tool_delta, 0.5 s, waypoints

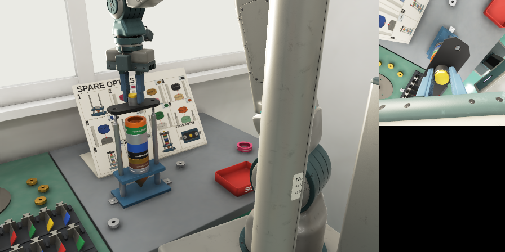R -146 254 804, 0 100 0, 95 0 -32, 27. Camera 541, -1 39 92, 100 1 0

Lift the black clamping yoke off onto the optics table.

R461552495500500500473
